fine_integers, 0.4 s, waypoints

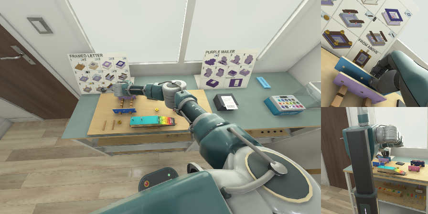R 722 44 863, 21 -3 -98, 95 -25 21, 0, tips 15 40 124, 20 54 125, 4 54 125, -12 55 122, -27 51 109. Base. Head -18 56. Camera 123 -24 1466, 53 -17 -83, -31 -95 0
72160,4368,86256,23632,18237,2248,0,1515,4000,12404,2042,5418,12517,359,5439,12499,-1215,5453,12221,-2733,5084,10920,0,0,0,-3186,9766

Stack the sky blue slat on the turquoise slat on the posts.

71408,3930,91178,23153,20911,433,0,1683,5515,11856,2066,4658,12256,432,5103,12355,-1196,5128,12102,-2754,5110,10913,4,4,-2,-3178,9766
